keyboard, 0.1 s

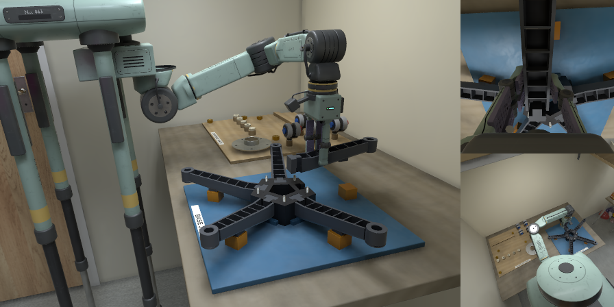R 195 295 757, -2 100 0, 20 1 -98, 35. Base. Camera 419, -2 35 94, 100 6 0

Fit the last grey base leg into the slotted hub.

> d3 f4 s7 q1 x35
